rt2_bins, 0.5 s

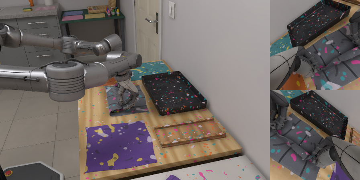R 646 -90 829, -43 3 -90, 90 0 -43, 0, tips 19 50 132, 26 62 136, 6 59 134, -11 57 131. L 663 98 828, -42 -5 -91, -91 0 42, 0, tips 19 -52 132, 25 -60 136, 6 -59 135, -12 -56 131. Base. Camera 524 -1008 1427, 17 85 -49, 97 -22 -4

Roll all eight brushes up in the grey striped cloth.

0 134 128 131 128 128 128 221 127 117 131 129 134 129 128 133 129 128 133 128 134 128 131 128 128 128 221 127 139 130 129 120 130 128 122 128 128 123 128 128 128 128
